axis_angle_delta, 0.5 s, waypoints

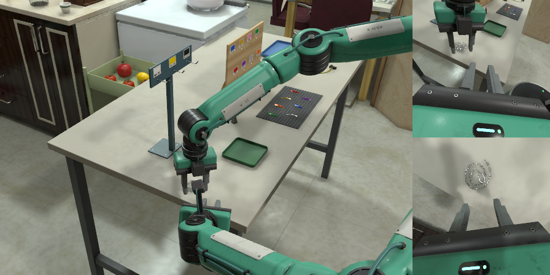R 687 118 36, 0 -1 -100, -83 -56 0, 48. L 601 237 106, 17 -91 -39, -98 -18 -1, 22. Camera 371 952 811, 27 -78 -56, -94 -33 1

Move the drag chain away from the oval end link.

right position: 0.9 -1.7 -2.8; rotation: 0.35 -0.09 0.93 1.1
left position: 0.0 0.0 0.0
